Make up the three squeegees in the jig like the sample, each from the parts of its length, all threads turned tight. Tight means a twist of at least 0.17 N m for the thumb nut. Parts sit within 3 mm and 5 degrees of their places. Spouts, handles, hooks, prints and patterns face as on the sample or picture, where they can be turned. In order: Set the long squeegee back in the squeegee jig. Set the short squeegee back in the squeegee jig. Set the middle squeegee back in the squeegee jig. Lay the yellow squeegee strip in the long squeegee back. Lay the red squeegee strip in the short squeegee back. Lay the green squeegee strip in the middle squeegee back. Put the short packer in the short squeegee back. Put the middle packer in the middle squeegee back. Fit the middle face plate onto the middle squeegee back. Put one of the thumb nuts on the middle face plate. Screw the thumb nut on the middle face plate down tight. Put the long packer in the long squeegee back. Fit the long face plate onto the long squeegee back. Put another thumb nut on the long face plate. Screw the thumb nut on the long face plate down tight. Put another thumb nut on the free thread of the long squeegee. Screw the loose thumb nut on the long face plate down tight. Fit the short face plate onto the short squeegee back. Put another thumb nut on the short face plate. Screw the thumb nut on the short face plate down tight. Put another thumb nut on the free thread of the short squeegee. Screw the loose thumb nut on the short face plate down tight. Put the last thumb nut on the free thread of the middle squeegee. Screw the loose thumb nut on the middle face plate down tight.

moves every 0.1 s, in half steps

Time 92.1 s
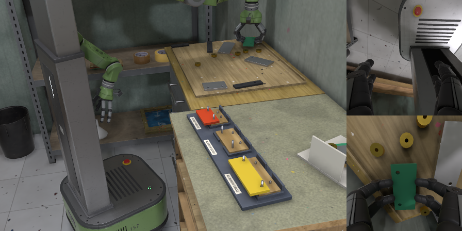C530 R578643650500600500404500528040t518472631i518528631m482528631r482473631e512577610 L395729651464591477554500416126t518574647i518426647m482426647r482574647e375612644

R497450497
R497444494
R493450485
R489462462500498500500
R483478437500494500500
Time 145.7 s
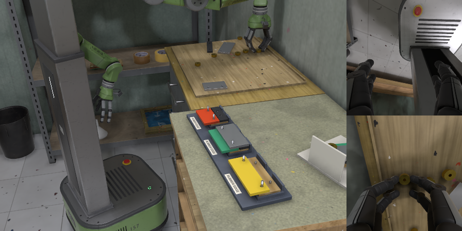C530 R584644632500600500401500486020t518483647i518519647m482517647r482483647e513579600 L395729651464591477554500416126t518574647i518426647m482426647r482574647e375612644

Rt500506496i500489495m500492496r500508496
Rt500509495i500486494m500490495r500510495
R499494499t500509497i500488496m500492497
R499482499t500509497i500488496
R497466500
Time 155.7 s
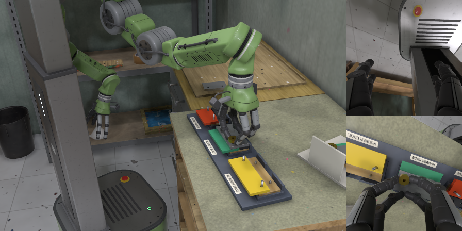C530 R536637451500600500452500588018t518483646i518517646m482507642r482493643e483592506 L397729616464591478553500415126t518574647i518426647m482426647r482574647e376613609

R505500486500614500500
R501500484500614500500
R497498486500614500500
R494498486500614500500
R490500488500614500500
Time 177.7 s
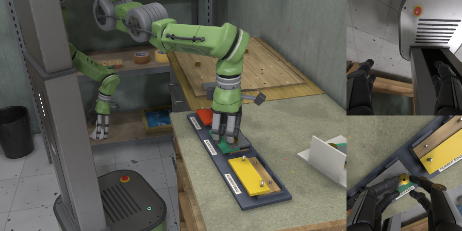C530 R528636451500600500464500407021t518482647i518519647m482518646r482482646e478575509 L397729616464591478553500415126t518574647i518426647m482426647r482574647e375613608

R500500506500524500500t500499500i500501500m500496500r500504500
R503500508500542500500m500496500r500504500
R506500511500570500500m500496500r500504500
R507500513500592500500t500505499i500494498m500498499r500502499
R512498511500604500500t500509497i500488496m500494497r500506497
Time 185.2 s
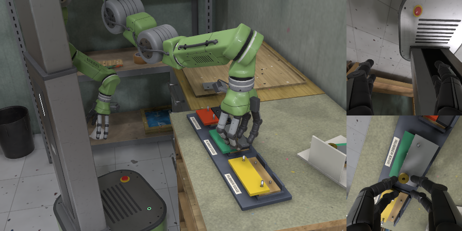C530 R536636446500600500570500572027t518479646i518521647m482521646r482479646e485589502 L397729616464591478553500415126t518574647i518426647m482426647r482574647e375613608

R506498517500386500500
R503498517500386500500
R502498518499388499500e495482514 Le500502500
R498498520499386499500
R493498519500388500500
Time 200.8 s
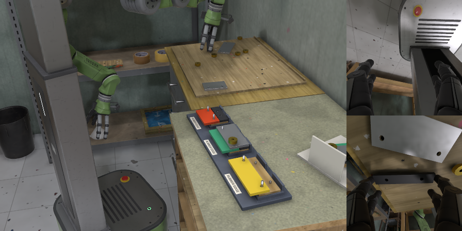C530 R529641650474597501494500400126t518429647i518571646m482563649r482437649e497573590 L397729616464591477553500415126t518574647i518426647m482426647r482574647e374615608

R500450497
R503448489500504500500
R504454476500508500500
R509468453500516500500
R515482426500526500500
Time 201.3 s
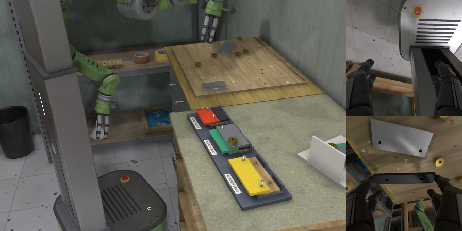C530 R531630644475597504485500401126t518429647i518571646m482563649r482438649e495571585 L397729616464591477553500415126t518574647i518426647m482426647r482574647e374614608

R522492396499538501500
R525492378500544503500
R527492365499548501500
R525494364499548501500
R524494362499550501500
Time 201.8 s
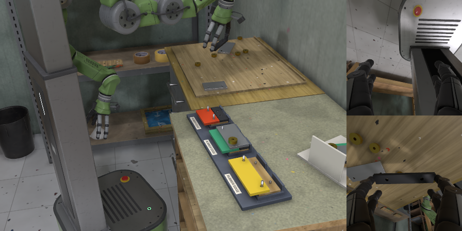C530 R537628612478597515447501415126t518429647i518571646m482563649r482438649e489580563 L397729616464591478553500415126t518574647i518426647m482426647r482574647e374614608

R525496361499550501500
R524496359499550501500
R522496358497550500500
R519496358497550500500
R521498357499550501500
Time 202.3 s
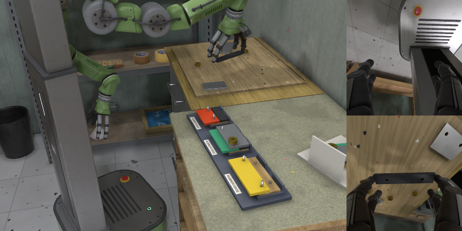C530 R543627580486597522418501443126t518429647i518571646m482563649r482438649e480584545 L397729616464591478553500415126t518574647i518426647m482426647r482574647e374615608

R518498357499550501500
R516500355497550500500
R515500357497550500500
R515502357499550501500
R514502355499550501500
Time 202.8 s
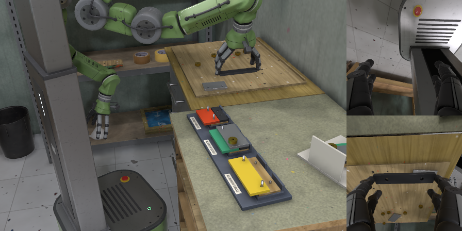C530 R548627540497596527401500489126t518429647i518571646m482563649r482438649e476585535 L397729616464591478553500415126t518574647i518426647m482426647r482574647e374615608

R512502354497550500500
R509504354497550500500
R509504354497550500500
R508504353497550500500
R506504354497550500500
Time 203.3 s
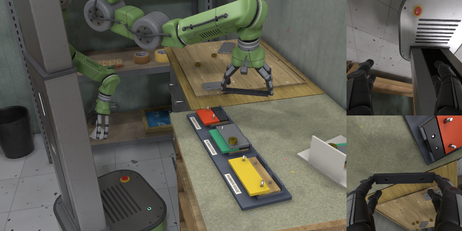C530 R551628503509596525405500532126t518429647i518571646m482563649r482438649e479586524 L397729616464591478553500415126t518574647i518426647m482426647r482574647e374615608

R505506356499552501500
R502506356497552500500
R501508357497550500500
R499508356497550500500
R498506357499552499500
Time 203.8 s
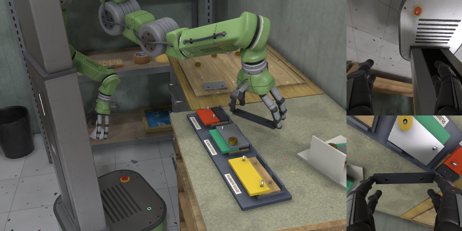C530 R552630466518596519429499570126t518429647i518571646m482563649r482438649e486586508 L397729616464591478553500415126t518574647i518426647m482426647r482574647e374615608

R497506359499552499500
R495508363497550500500
R494506370497548500500
R494506384496542499500
R493504403496536499500
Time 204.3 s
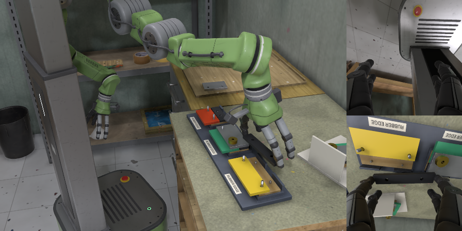C530 R551632433524597511462499593126t518429647i518571646m482563649r482438649e490581489 L397729616464591478553500415126t518574647i518426647m482426647r482574647e374615608

R495502427497528500500
R496500449499520499500
R499500472499512499500
R498500487
R500498497497502500500
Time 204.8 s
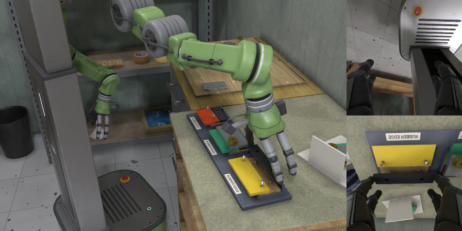C530 R550633423525597507474499597126t518429647i518571646m482563649r482438649e491577482 L397729616464591478553500415126t518574647i518426647m482426647r482574647e374615608

hold
hold
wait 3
R499498504
R497498506
hold
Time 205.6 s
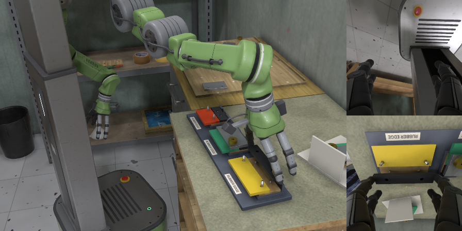C530 R550633423525597507474500597126t518429647i518571646m482563649r482438649e491578483 L397729616464591478553500415126t518574647i518426647m482426647r482574647e374615608

R499496501
hold
R499498501
R497502500
R497508500500502500500
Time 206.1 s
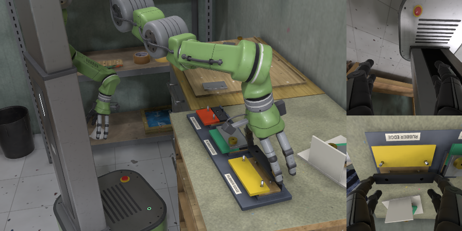C530 R550633423525597507475500597126t518429647i518571646m482563649r482438649e491578483 L397729616464591478553500415126t518574647i518426647m482426647r482574647e374615608

R496514502
R497520503
R499524501
R499522501
R499516501
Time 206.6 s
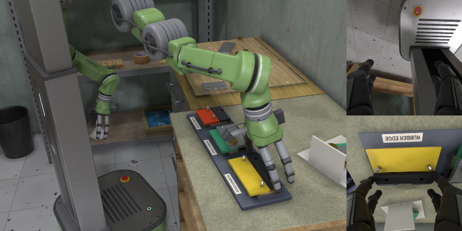C530 R550639423525597507475500597126t518429647i518571646m482563649r482438649e490580483 L397729616464591478553500415126t518574647i518426647m482426647r482574647e374615608

R499512501
R499506501
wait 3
Rt500504501i500494502
Rt500501501i500498501
Rt500499500i500501500m500501500r500499500
Rt500499500i500501500m500502500r500498500
Rt500498500i500502500m500503500r500497500
Rt500497500i500502500m500503501r500497501
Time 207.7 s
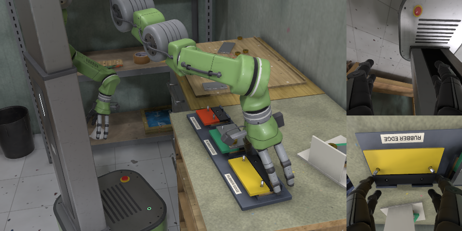C530 R550640423525597506475500597126t518426647i518574646m482566649r482435649e490580483 L397729616464591478553500415126t518574647i518426647m482426647r482574647e374615608

Rt500495499i500505498m500507499r500493499
Ri500503499m500508498r500492498
Rt500498499i500501499m500508497r500492497
Rt500500499m500506497r500494497
Rr500496498
hold
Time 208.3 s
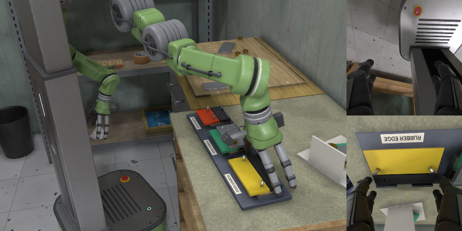C530 R550640423525597506475500597126t518423645i518576645m482575646r482425646e490580483 L397729616464591478553500415126t518574647i518426647m482426647r482574647e374615608

R499496501r500498499
R499490501
R499482501
R500468503m500501500
R500458503
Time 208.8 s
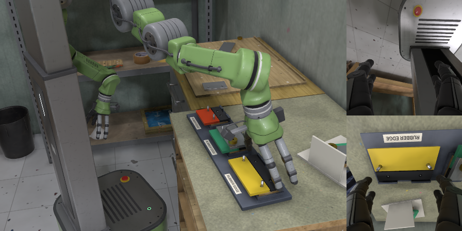C530 R550636423525597506475500597126t518423645i518576645m482577645r482424645e490579483 L397729616464591478553500415126t518574647i518426647m482426647r482574647e374615608

R499460501
R497470503
R499484501
R499494501
hold
hold
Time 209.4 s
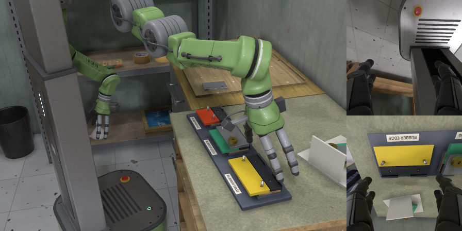C530 R550631423525597506475500597126t518423645i518576645m482577645r482424645e491577483 L397729616464591478553500415126t518574647i518426647m482426647r482574647e374615608

R500498508500502500500
R502498518
R505496541500502500500
R507494565499504501500
R511494596499508504500
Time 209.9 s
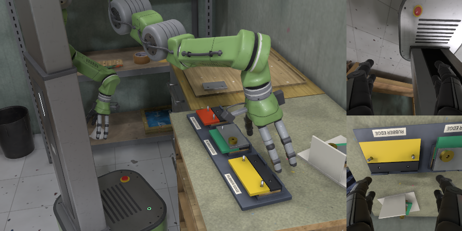C530 R551630430525597505477500597126t518423645i518576645m482577645r482424645e490582488 L397729616464591478553500415126t518574647i518426647m482426647r482574647e374615608

R516492620499510504500
R517492635502510504500
R516494642502510504500
R515494647500510506500
R515494647502510507500
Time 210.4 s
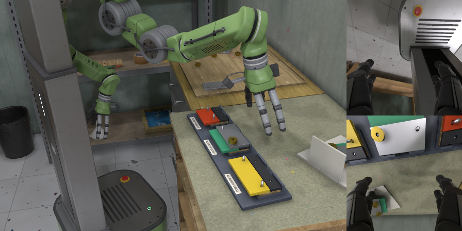C530 R555629468521598501488501599126t518423645i518576645m482577645r482424645e485592510 L397729616464591478553500415126t518574647i518426647m482426647r482574647e374615608

R513494648503510506500
R512496650503510506500
R509496650500510506500
R509496650500510506500
R508498651503512506500
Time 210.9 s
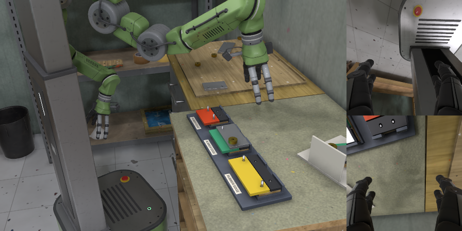C530 R558628506517599499497501600126t518423645i518576645m482577645r482424645e481597527 L397729616464591478553500415126t518574647i518426647m482426647r482574647e374615608

R505500651503512506500e494500544
R502500651503510506500e498498542
R502500651503510506500e505498544
R501502653503510506500e511500544
R499504651502510504500e515498545
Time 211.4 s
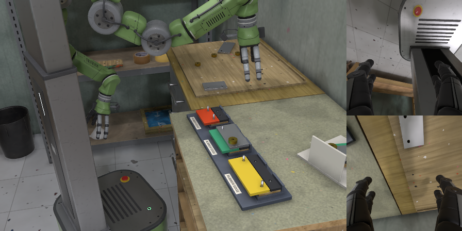C530 R559628545512599499507501600126t518423645i518576645m482577645r482424645e481597539 L397729616464591478553500415126t518574647i518426647m482426647r482574647e374614608

R496504651502510504500e519494546
R495504653503510506500e525490552
R494504652503510506500e528486555
R494506652503510506500
R492508650504510504500
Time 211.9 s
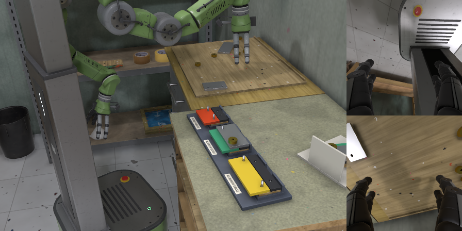C530 R558630584507600498517501599126t518423645i518576645m482577645r482424645e487594552 L397729616464591478553500415126t518574647i518426647m482426647r482574647e374614608

R491508649504512504500
R488508649503512503500
R486506647503510503500
R485508643504510504500
R485508638504510504500
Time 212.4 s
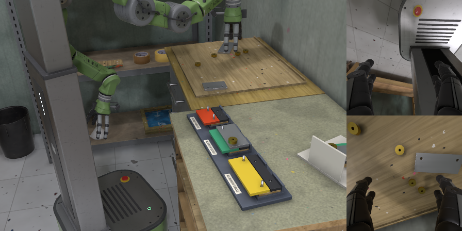C530 R555633622503600498527501596126t518423645i518576645m482577645r482424645e496590572 L397729616464591478553500415126t518574647i518426647m482426647r482574647e374614608

R484506621504508504500
R487504601503506503500
R489502575504506501500
R494502552
R496500527503502500500
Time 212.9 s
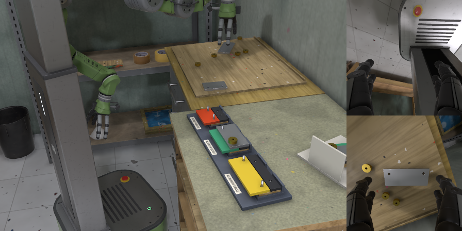C530 R552634643500600499532501595126t518423645i518576645m482577645r482424645e500582587 L397729616464591478553500415126t518574647i518426647m482426647r482574647e374614608

R497498511
R500498503
hold
hold
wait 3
R500500494
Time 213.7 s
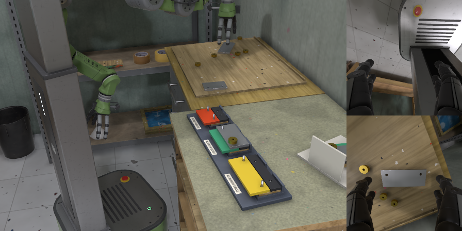C530 R552634644500600500532500595126t518423645i518576645m482577645r482424645e500581588 L397729616464591478553500415126t518574647i518426647m482426647r482574647e374614608

hold
R498498496
hold
hold
R497504497
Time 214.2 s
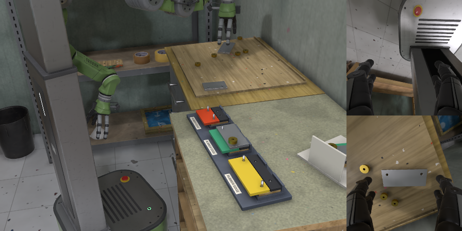C530 R552634644500600500532500595126t518423645i518576645m482577645r482424645e500581587 L397729616464591478553500415126t518574647i518426647m482426647r482574647e374614608

R497508497
R496516499500502500500
R497522500
R499528499
R499530499
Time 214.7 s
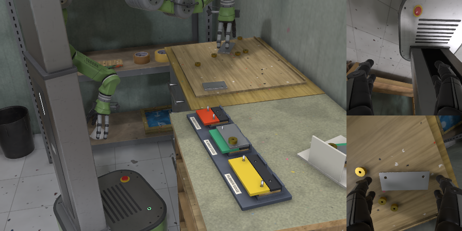C530 R552639644500600500533500595126t518423645i518576645m482577645r482424645e499582587 L397729616464591478553500415126t518574647i518426647m482426647r482574647e374614608

R499528499
R497526497
R500518497
R500514497
hold
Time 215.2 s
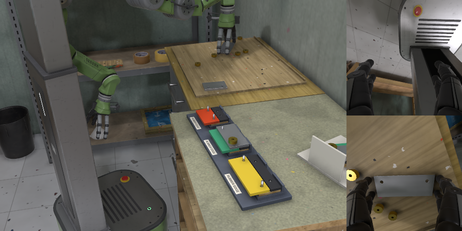C530 R552645644500600500533500594126t518423645i518576645m482577645r482424645e499584587 L397729616464591478553500415126t518574647i518426647m482426647r482574647e374614608

hold
Rt500501500
Rm500499500
Rt500505502i500499501m500495502r500503502
Rt500510502i500494502m500489502r500508502
Rt500512501i500490501m500487501r500512501
Ri500489501m500488500r500512500
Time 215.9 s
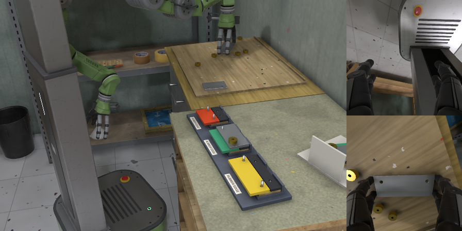C530 R552645644500600500533500594126t518429646i518573646m482572646r482428646e499584587 L397729616464591478553500415126t518574647i518426647m482426647r482574647e374614608

Rt500500501i500496501m500498501r500501501
Rt500504503i500493504m500491504r500506504
Rt500508504i500487505m500485505r500513505
Rt500511504i500485505m500483505r500517505
R497500497
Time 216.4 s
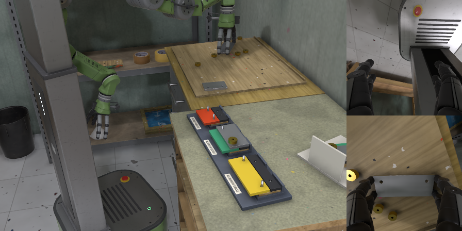C530 R552645644500600500533500594126t518429647i518571647m482570646r482429647e499584587 L397729616464591478553500415126t518574647i518426647m482426647r482574647e374614608

R497490497
R499478499
R500460500r500515504
R500448497
R498444490
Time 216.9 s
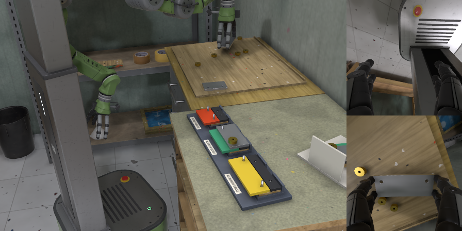C530 R552637644500600500533500594125t518429647i518571647m482570647r482429647e499583587 L397729616464591477553500415126t518574647i518426647m482426647r482574647e374614608

R498448482500498500500
R496462458500496500500
R496478429500494500500
R495488398499494501500
R496490374499492501500
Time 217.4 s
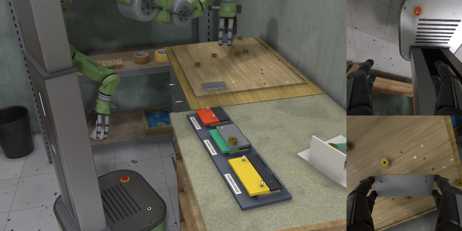C530 R551630630501600500529499596125t518429647i518571647m482570647r482429647e497587579 L397729616464591477553500415126t518574647i518426647m482426647r482574647e374614608

R494492359499490501500e467520413 Le501502501
R494494350499488501500e458500408 Le501504501
R492494349499488501500e454488412 Le500502500
R492494349499488501500e453484419 Le499500501
R492494349497488500500e454486426 Le500500500
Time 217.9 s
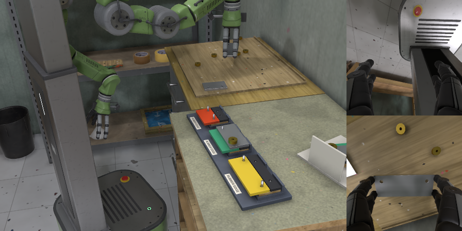C530 R549628589501600502518498598125t518429647i518571647m482570647r482429647e485589556 L397729616464591478553500415126t518574647i518426647m482426647r482574647e374615608

R492496349496490502500
R494498350496490502500
R495498349497488500500
R494498347497488500500
R492500349499488501500
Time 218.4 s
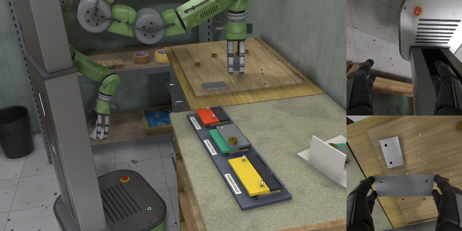C530 R548627551501600501509499600125t518429647i518571647m482570647r482429647e475588541 L397729616464591478553500415126t518574647i518426647m482426647r482574647e374615608

R492500349499490501500
R492502349497490500500
R494502350497488500500
R494504350497488500500e512498467
R492504349497488500500e520498461
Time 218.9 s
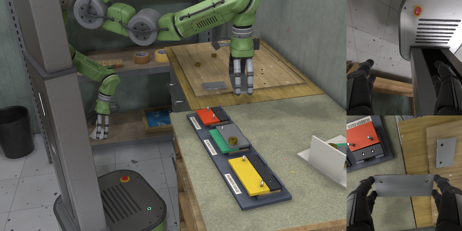C530 R546628513500600501499499600125t518429647i518571647m482570647r482429647e474586532 L397729616464591478553500415126t518574647i518426647m482426647r482574647e374615608

R492506349497488500500
R494504347497488500500
R492506349497490500500
R492506349497490500500
R494508350497488500500e534478430
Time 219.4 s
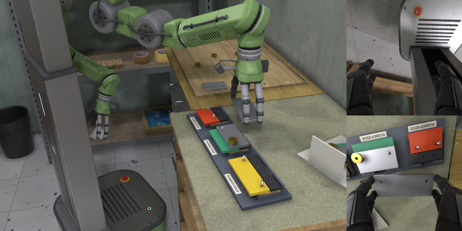C530 R544630474500600502489498599125t518429647i518571647m482570647r482429647e482583518 L397729616464591478553500415126t518574647i518426647m482426647r482574647e374615607

R494508350496488499500
R492508352496490499500
R492508354497490497500
R494506359497490497500t500509502i500487503m500483504r500516504
R493506374499490499500
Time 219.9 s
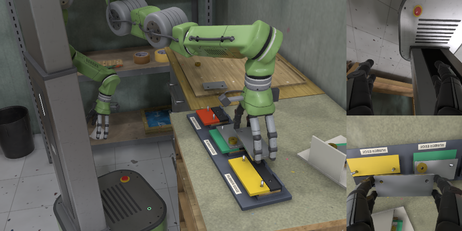C530 R543633437500600501479499598125t518429647i518571647m482570647r482429647e491576496 L397729616464591478553500415126t518574647i518426647m482426647r482574647e374615608

R493504394497492500500
R495502421496494499500
R496500444496496499500
R496498469
R500496486
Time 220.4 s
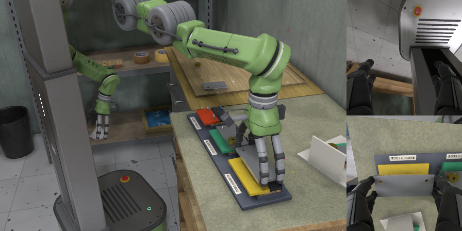C530 R542634421500600501475499597125t518429647i518571647m482570647r482429647e495568483 L397729616464591478553500415126t518574647i518426647m482426647r482574647e374615607

R500498497499498499500
hold
R499498501499500499500
hold
hold
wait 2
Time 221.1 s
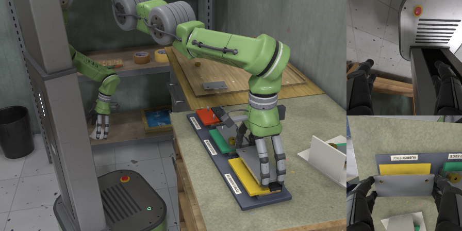C530 R542634421500600500475500597125t518429647i518571647m482570647r482429647e495569482 L397729616464591478553500415126t518574647i518426647m482426647r482574647e374615608

R499496504
R497496506
hold
hold
hold
R500502503
